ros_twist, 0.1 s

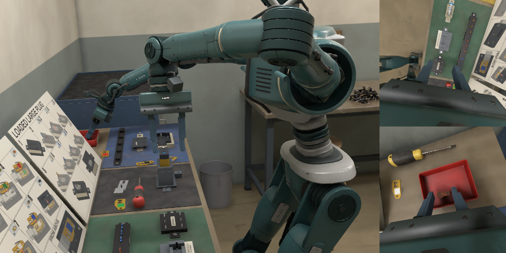R 681 -433 39, 54 -2 -84, -6 -100 -1, 42. L 409 284 232, 0 23 -97, 100 -1 0, 48. Base. Camera 451 1126 554, -10 -94 -31, -99 12 -4

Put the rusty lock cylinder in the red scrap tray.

right_twist: {linear: {x: -0.022, y: -0.003, z: 0.109}, angular: {x: 0.00, y: 0.00, z: 0.00}}
right_gripper: {position: 0.042}
left_twist: {linear: {x: 0.000, y: 0.000, z: 0.000}, angular: {x: 0.00, y: 0.00, z: 0.00}}
left_gripper: {position: 0.048}
cmd_vel: {linear: {x: 0.000, y: 0.000}, angular: {z: 0.00}}
